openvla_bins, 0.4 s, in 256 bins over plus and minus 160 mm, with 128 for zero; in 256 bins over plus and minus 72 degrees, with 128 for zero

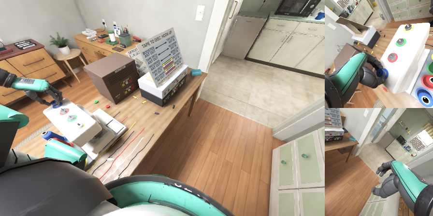R 476 11 111, 7 53 85, 33 -81 48, 44, tips 16 17 125, 24 76 125, 6 76 125, -10 40 66, -21 39 59. L -534 -30 529, 0 64 77, -91 32 -26, 25, tips 17 -26 124, 24 -64 126, 6 -68 126, -10 -43 56, -22 -42 51. Base. Head 20 48. Camera 644, -2 -64 -77

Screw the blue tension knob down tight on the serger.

128 128 128 128 128 128 117 128 128 128 128 128 128 128 128 128 128 128 128 128 128 128 128 128 128 128 124 124 75 128 128 128 128 127 128 128 128 128 128 128 128 128 128 128 128 128 128 128 128
